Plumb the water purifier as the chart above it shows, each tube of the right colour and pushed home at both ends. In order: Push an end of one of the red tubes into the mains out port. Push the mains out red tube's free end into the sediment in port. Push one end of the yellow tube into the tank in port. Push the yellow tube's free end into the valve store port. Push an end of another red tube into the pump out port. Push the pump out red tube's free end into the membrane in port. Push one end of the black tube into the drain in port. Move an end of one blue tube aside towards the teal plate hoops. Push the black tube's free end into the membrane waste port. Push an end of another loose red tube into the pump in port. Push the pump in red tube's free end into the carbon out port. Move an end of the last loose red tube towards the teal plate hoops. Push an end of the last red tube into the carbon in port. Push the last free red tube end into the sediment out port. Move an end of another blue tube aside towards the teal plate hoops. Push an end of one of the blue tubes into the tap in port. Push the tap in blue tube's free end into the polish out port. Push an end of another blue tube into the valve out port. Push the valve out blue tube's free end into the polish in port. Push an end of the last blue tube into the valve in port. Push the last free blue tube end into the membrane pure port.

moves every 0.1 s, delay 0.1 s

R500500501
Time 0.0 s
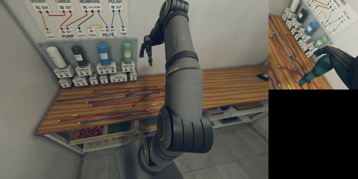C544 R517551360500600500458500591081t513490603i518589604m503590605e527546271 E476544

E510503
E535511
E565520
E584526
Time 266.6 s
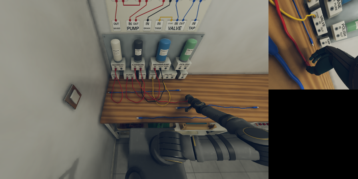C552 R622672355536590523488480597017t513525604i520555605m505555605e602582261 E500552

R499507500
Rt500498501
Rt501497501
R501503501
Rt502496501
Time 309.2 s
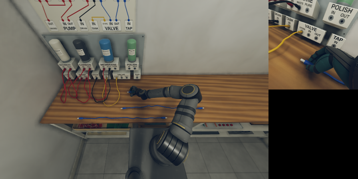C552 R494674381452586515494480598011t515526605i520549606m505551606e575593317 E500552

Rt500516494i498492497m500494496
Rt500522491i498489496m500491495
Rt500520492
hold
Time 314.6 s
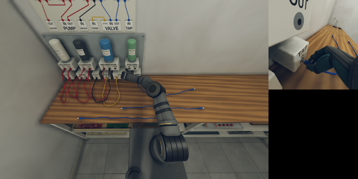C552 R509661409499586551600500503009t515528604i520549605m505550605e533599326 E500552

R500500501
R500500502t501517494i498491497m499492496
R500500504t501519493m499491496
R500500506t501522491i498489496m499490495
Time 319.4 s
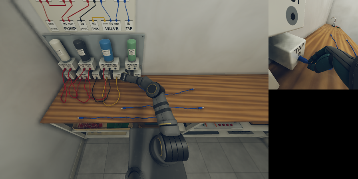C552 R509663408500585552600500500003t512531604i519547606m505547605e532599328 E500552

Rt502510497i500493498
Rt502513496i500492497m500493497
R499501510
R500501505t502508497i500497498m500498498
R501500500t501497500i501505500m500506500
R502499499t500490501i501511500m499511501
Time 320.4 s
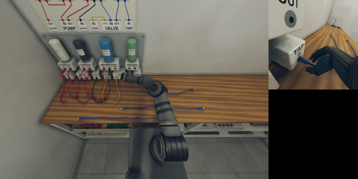C552 R509661406499585553600500501026t513521604i520559605m506559605e535596326 E500552

R520477477494489498500i500499500
R529484473492485497500
R534490473491483496500i500499500
R540495478491482494500
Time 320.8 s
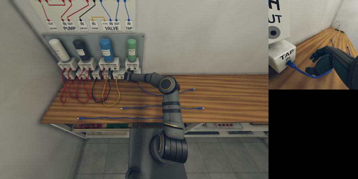C552 R516653398495588547599498515027t513520604i520559605m505559605e546585323 E500552

R545497484492481493500
R550500490494481491500e536480478
R553502494494482490500e533484478
R556503497495482490500e529487478
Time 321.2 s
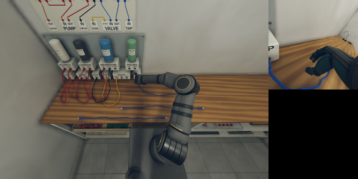C552 R533653392494593537591491539027t513520604i520559605m505559606e560575315 E500552

R557503499495482490500e526488477
R557503500496482490500e523490477
R557503500496482489500e521492478
R556504500496482489500
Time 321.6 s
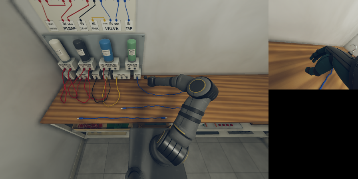C552 R554654391499595530578482560027t513520604i520559605m505559606e571570307 E500552

R557503499496482489500
R556503499496482490500
R556503499496482490500e517500483
R556504500496482490500e518503485
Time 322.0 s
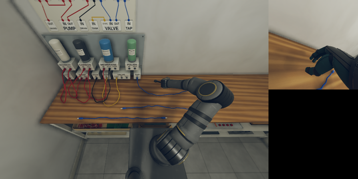C552 R576655391505597526558476578027t513520604i520559605m505559606e577568299 E500552

R557504500496482489500e518506487
R557503499496482489500
R556503499496482489500
R556503499496482490500
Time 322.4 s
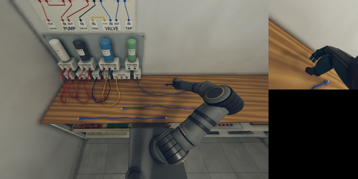C552 R597657391513597522535474590027t513520604i520559605m505559606e583570294 E500552

R556504499496482490500
R556504499497482489500
R556504499497482489500
R556504499497482489500
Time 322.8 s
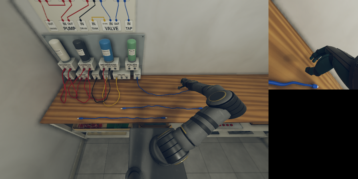C552 R618658391521595522509476597027t513520604i520559605m505559606e589575293 E500552

R555506499497482490500
R551511498498483490500
R546515497499484491500
R536515497501487493500
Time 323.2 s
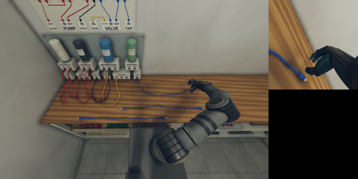C552 R639662390528593524483480597027t513520604i520559605m505559606e595587293 E500552

R526514497502491495500
R514508499502495497500
hold
hold
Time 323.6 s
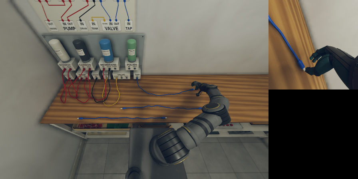C552 R648666389531591529471480594027t513520604i520559605m505559606e599600294 E500552

R499500500
hold
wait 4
R499499500
hold
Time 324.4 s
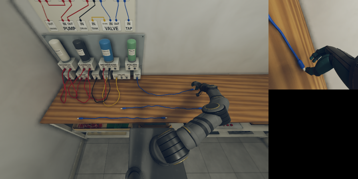C552 R648666389531590529471480594027t513520604i520559605m505559606e599600294 E500552

hold
hold
R497506500500501500500t500503500i500499500m500498500
R494513499500503500500t501514497i499493499m500493498
R493517499t500504499i500498499m500498499
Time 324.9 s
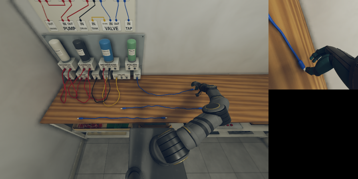C552 R647667389531590529472480594025t513521604i520558605m505558605e599600294 E500552

R494517499500503500500t501514496i499493498m500492497
R496515500t499494502i501502501m500502501
R497512500t499494502
R499507500t499490502
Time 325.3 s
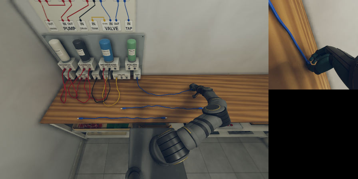C552 R645673389532590528475479595013t513528603i520554605m505553604e600602293 E500552

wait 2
Rt501494501
hold
Rt501498502i500496500m500497500
Rt501501501i500494500m500495500
Rt501502501i500494500m500495500
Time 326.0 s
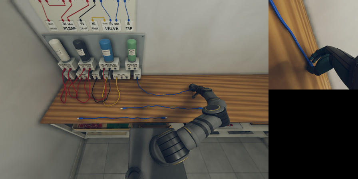C552 R645674389532590528475479595018t512525604i520556606m505556605e600602293 E500552

Rt501503501i500494500m500495500
Rt501498501i499499500m500495500
Rt501502499i499496499m500498499
Rt502511496i498493497m500495497
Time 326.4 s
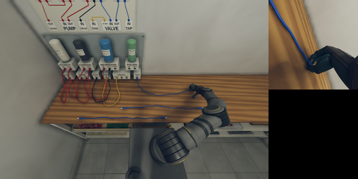C552 R645674389532590528475479595012t512527605i520551606m506550606e600602293 E500552

Rt503519493i498489496m499492496
Rt503521492i498489496m499491496
Ri498489496
Ri498488496
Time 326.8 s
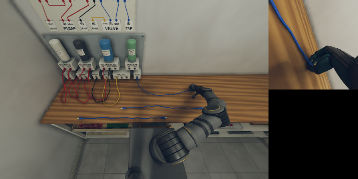C552 R645674389532590528475479595009t511528604i520550606m505550605e600602293 E500552

hold
hold
R498493501
R494483501499498499500
R485473501498493498500t503517494i498490496m500493497
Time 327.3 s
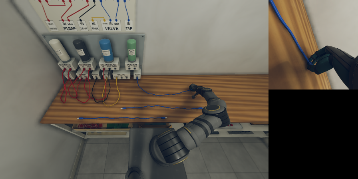C552 R645674389532590528475479595009t511529604i520550606m505550605e600602293 E500552

R476469501498488498500t503513496i499492497m500494498e495470497
R470468501497484498500
R467468501497482497500t503515495i498491497m499494497
R465468501497481497500
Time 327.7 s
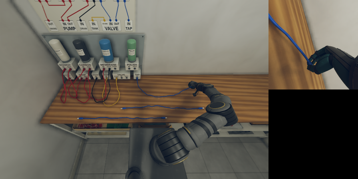C552 R637663389531590530463483591009t512528604i521550606m505549605e598592291 E500552

R465468501497480497500
R465468502496480497500t503517494i498490496m500493497
R465469502496480497500t503519493i498489496
R468471502497482498500t503520492i498488495m500492496
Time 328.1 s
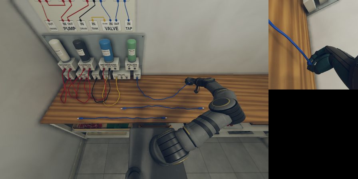C552 R624651390527590534440488579009t512528604i520550606m505549605e595583290 E500552

R471474502498484498500t503517494i499490496m500494497
R477479502498487498500t502514495i499492497m500495498
R483485501498490499500
R491491500
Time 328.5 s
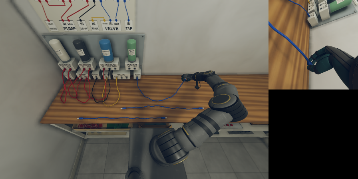C552 R613642390523591536424493565009t512528604i520550606m506549605e591577291 E500552

hold
R499499500
hold
hold
B500503500
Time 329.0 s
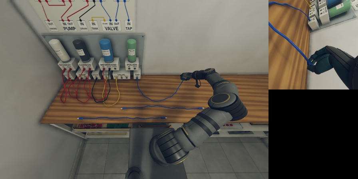C552 R610639390521591536422494562009t512528604i520550606m506550605e591576291 E500552

B500513500
B500528500
B500541500
R496499501500500499500 B500551500
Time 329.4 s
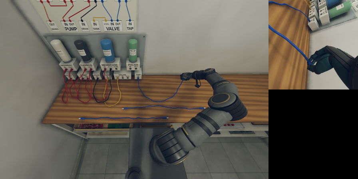C552 R610640390521591536422494562009t512528604i520550606m506550605e589576291 E500552

B500558500
B500561500
B500559500
B499554500
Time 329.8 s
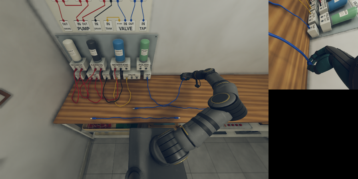C552 R610640390521591536422494562009t511528604i520550606m506550605e591576292 E500552

B499546499
B500535499
B500521500
hold
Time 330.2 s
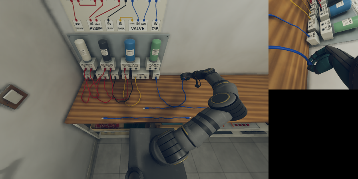C552 R611639390522591536422494562009t511528604i520550606m506550605e592576292 E500552

hold
hold
hold
hold
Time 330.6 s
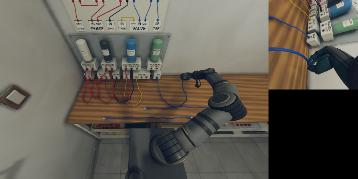C552 R610640390521591536422494562009t511528604i520550606m506550605e590576292 E500552

hold
hold
hold
R490497501500497499500t504514495
R478494502499493497500
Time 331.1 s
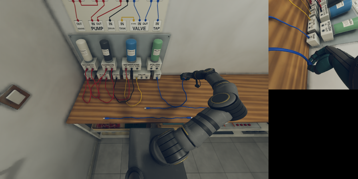C552 R610640390521591536421494562009t511528604i520550606m506550605e591576292 E500552

R463490504499488496500
R453488505499484495500
R446486505499482494500
R443486506498481493500
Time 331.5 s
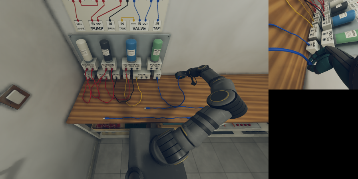C552 R596636392520590538412499548009t511528604i520550606m506550605e587572292 E500552

R441485506498481493500
R441485506498481493500
R442485506498481493500
R443486507498481494500
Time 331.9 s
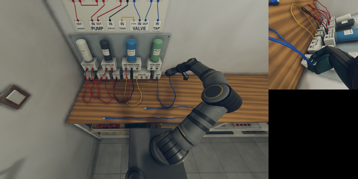C552 R574631394519589541404509525009t511528604i520550606m506550605e580567295 E500552

R449490511499483495500
R459496516499486496500
R474503521499491497500t504515495i499491497m499493497
R487509523t504517494i498490497m499492497
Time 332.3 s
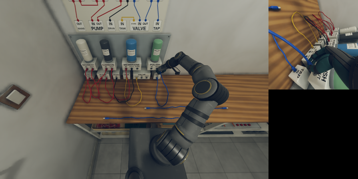C552 R556628398516589544401516504009t512528604i520550606m506550605e574567301 E500552

R496512523t504519493i498489496m499491496
R500511520501500500500t504520492
R501507512i498488495
hold
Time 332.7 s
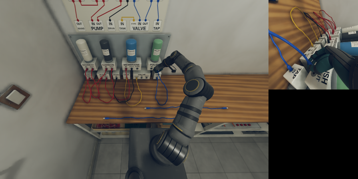C552 R554632406516588544401517502009t512529604i520550606m505550605e571574310 E500552

R500500501t504517494i498490497m499493497
Rt503513495i498492497m500494497
hold
hold
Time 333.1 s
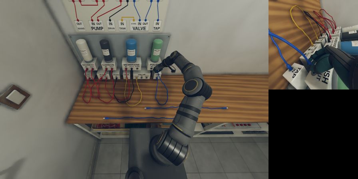C552 R554632407516588544401517502009t512528604i521550606m505550605e570576311 E500552

hold
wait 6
R500499502500501500500
R500498504500502500500
R500499505
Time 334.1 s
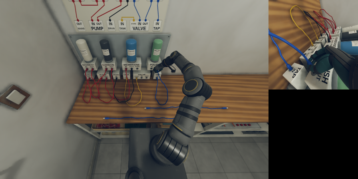C552 R554632407516588544401517503009t512528604i521550606m506549605e570576311 E500552

R500499505
R501500505
R501500505
hold
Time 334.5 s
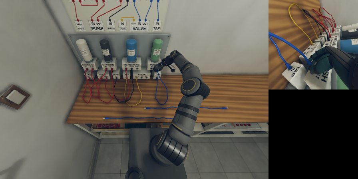C552 R554632409517588544402517504009t512528604i521550606m506549605e569577313 E500552

hold
hold
hold
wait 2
R500499503t503517494i498490497m499493497
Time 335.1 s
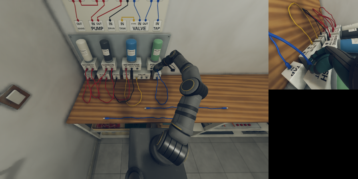C552 R554632410517588544402517504009t512528604i521550606m506550605e569578313 E500552

R500499505t503518493i498490496
R501500506t503519493i498489496m499491496
R501501506t503522491i497487495m499490495
R501501506t503524489i497486494m499489494
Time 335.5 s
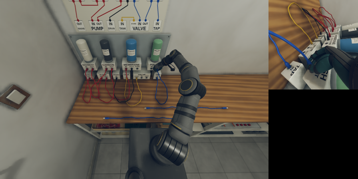C552 R554632411517588544402517504009t513529604i521550606m506550605e568579315 E500552

R501501507t502525488i496486494m499488494
hold
R501500503t502524489
hold
